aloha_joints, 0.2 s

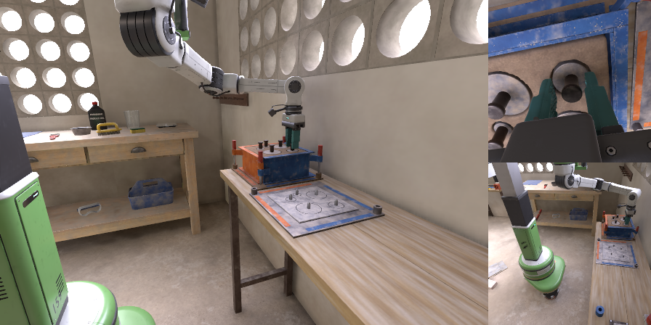R joints -57 74 93 84 -74 -86 -28, 829 98 133, -1 0 -100, -1 -100 0, 34. Torso joints 495. Base. Camera 304 -742 335, 34 90 -27, 93 -36 -3
[-0.994, 1.291, 1.621, 1.472, -1.297, -1.501, -0.487, 0.36, 0.495, 0.000, 0.000, 0.000]

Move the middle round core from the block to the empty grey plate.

[-0.992, 1.277, 1.627, 1.464, -1.284, -1.490, -0.484, 0.36, 0.496, 0.000, 0.000, 0.000]
